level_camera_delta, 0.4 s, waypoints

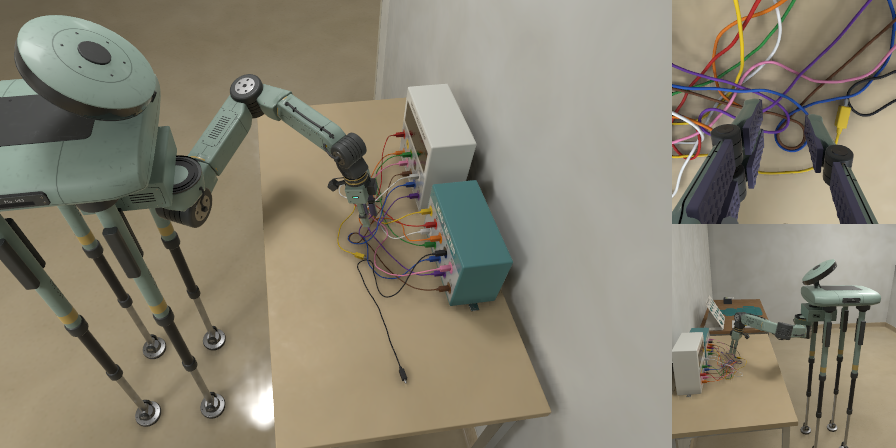R 92 1072 922, 24 97 -5, -23 1 -97, 34. Base. Camera 1175, 0 77 64, 100 0 0

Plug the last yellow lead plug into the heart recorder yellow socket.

R465548435499520500500 B500500500
